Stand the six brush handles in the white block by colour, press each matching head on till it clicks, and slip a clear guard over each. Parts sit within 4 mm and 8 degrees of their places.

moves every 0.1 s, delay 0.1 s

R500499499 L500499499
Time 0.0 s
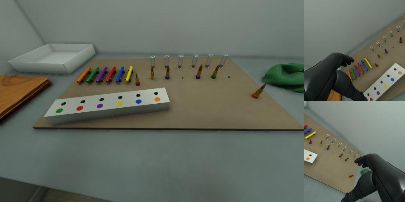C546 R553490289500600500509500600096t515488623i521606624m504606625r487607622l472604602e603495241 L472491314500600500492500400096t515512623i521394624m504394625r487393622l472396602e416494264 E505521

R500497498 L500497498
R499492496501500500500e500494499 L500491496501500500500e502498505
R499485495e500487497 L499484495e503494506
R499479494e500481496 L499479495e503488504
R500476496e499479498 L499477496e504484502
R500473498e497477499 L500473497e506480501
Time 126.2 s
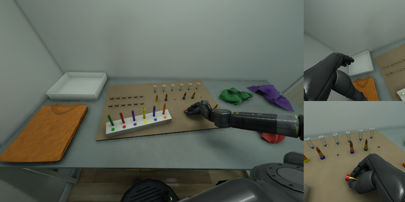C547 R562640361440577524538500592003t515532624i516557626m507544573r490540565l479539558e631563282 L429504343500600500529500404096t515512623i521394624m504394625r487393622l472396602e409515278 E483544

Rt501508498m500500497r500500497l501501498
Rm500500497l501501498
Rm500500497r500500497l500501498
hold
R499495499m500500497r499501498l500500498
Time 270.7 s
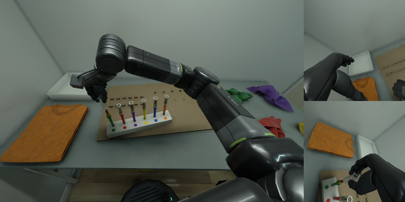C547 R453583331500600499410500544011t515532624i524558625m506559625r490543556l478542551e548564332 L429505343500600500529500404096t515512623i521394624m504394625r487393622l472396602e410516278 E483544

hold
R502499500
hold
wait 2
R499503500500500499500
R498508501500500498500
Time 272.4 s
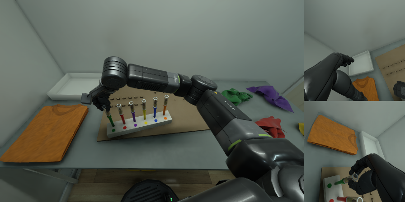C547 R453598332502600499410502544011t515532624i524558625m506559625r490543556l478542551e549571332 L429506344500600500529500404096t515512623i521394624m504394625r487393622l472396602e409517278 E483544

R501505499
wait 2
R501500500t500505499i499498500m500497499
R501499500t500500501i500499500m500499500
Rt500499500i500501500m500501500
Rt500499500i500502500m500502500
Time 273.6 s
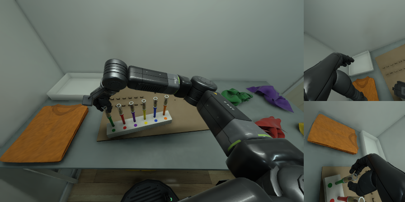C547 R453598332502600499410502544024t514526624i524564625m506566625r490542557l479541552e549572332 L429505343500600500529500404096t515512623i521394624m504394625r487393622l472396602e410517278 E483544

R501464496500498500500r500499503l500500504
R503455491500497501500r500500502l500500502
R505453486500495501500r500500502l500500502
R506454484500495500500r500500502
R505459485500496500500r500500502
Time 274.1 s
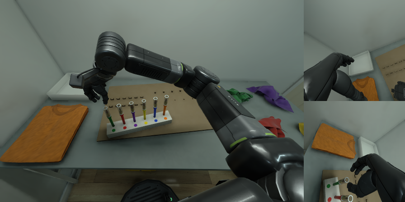C547 R454579328501600499408501539030t515524624i524569625m506569625r490541563l478540557e547563333 L429505343500600500529500404096t515512623i521394624m504394625r487393622l472396602e410517278 E483544

R503469490500497500500r500500502l500500501e497480500
R502480494
R501490498
Rr500499501l501499501
hold
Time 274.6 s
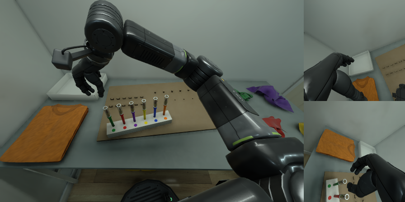C547 R455568324501600499407501536030t515524624i524569625m506569625r490541565l478540559e546554333 L429505343500600500529500404096t515512623i521394624m504394625r487393622l472396602e410517278 E483544

hold
hold
hold
hold
hold
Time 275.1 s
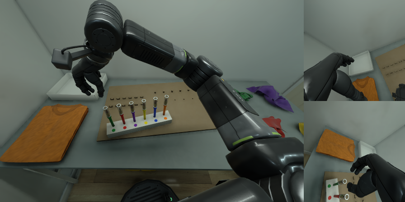C547 R455568324501600499407502536030t515524624i524569625m506569625r490540566l479539560e546554333 L429505343500600500529500404096t515512623i521394624m504394625r487393622l472396602e410516278 E483544

hold
hold
hold
hold
hold
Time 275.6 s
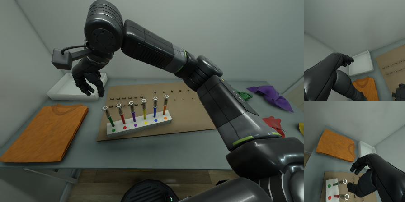C547 R455568324501600499407502536030t515524624i524569625m506569625r490540566l479539560e546554332 L429505343500600500529500404096t515512623i521394624m504394625r487393622l472396602e410516278 E483544

done
